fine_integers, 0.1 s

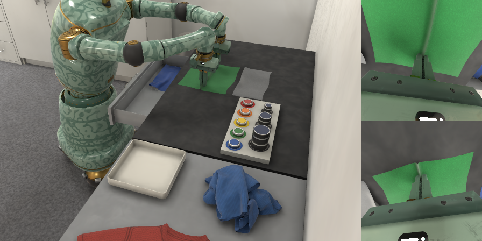R 693 -100 793, 0 -1 -100, -100 5 0, 2. L 704 78 793, 0 1 -100, -100 6 0, 2. Base. Camera 1024 -1311 1553, -27 75 -61, 94 34 0
69296,-9984,79325,21523,-22740,64,184,70406,7798,79323,-21546,22784,35,178,0,0,0

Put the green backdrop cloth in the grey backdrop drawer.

69283,-10012,79334,21516,-22738,88,0,70480,7803,79332,-21564,22783,48,0,2,-6,2
